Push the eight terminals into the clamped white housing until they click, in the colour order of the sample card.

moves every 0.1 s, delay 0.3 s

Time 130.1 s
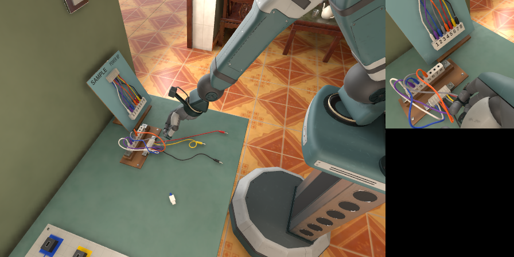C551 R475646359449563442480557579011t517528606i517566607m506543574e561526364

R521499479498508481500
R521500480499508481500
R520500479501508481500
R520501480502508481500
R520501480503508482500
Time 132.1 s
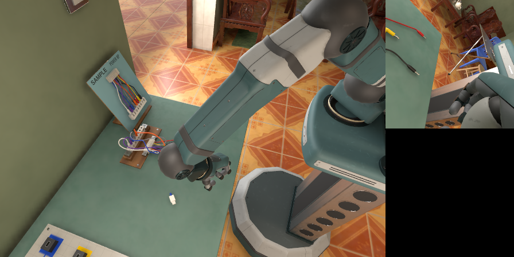C551 R516650320520596481573499569011t517528606i517566607m506543574e551543336

hold
hold
B500500497
B500500491
B500500482
B500500474
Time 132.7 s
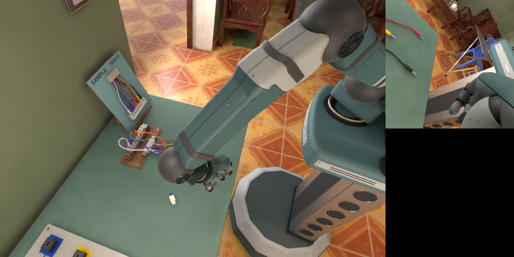C551 R517650320521596482573497569011t517528606i517566607m506543574e550543335

B500500466
R499500501 B500500460
B500500453
B500500447
B500500441
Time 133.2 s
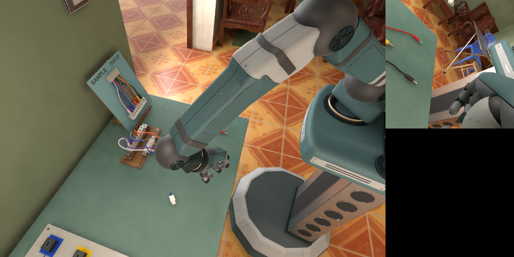C551 R515650328520596481577497563011t517528606i517566607m506543574e549543341

R501499501 B500500436
B500500431
R500500501 B500500426
B500500422
B500500419
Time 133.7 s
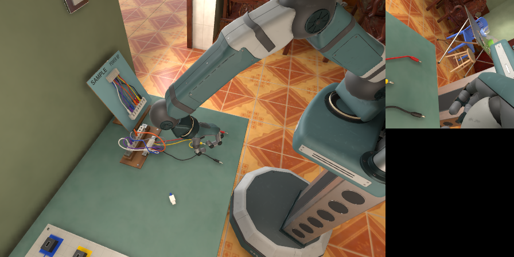C551 R511650351516596477588497547011t517528606i517566607m506543574e547543356

B500500416
B500500413
B500500412
B500500411
B500500411
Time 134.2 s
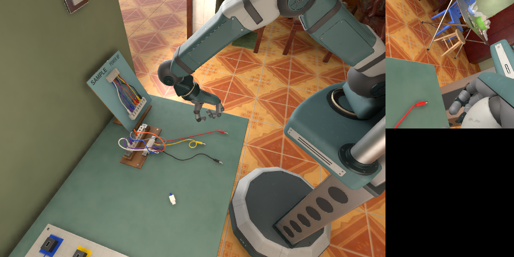C551 R514650384509596473598497520011t517528606i517566607m506543574e550544379

B500500411
B500500413
B500500414
B500500417
B500500420
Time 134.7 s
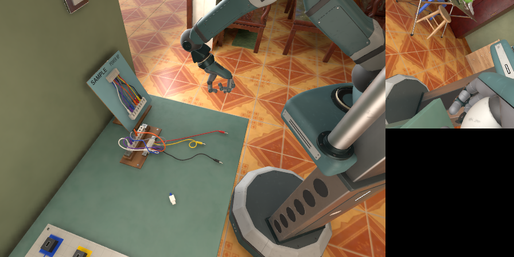C551 R528650418500596472599497489011t517528606i517566607m506543574e561544402

B500500424
B500500428
B500500432
B500500438
B500500444
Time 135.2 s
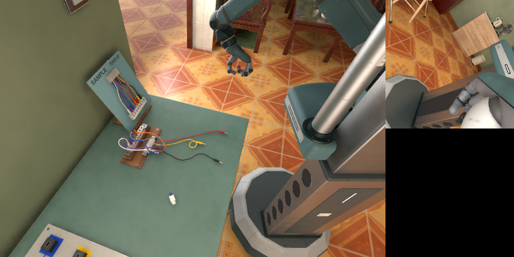C551 R550650444492596473592497460011t517528606i517566607m506543574e577544420

B500500451
B500500457
B500500464
R499500499 B500500470
B500500478
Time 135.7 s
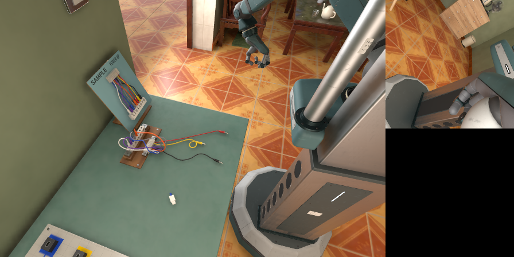C551 R569650458487596475582497443011t517528606i517566607m506543574e592544429

B500500486
B500500494
B506500498
B518500500
R500500501 B534500500
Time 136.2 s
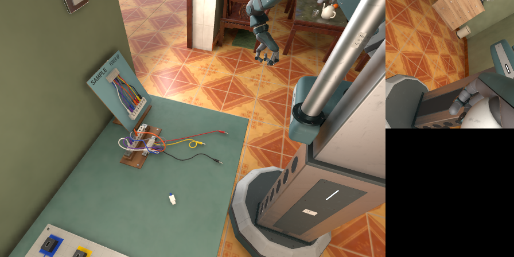C551 R581650464484596477575497434011t517528606i517566607m506543574e599544432

B547500500
B556500500
B561500500
B561500500
B557500500
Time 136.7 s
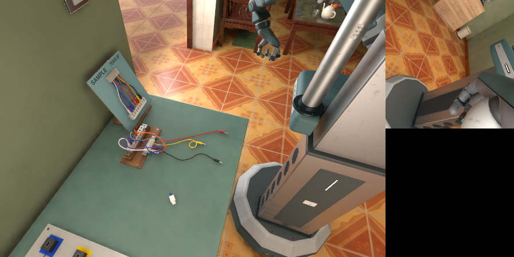C551 R586650475484596477575497434011t517528606i517566607m506543574e604543443

B548500500
B536500500
B520500499
B507500501
B500500506
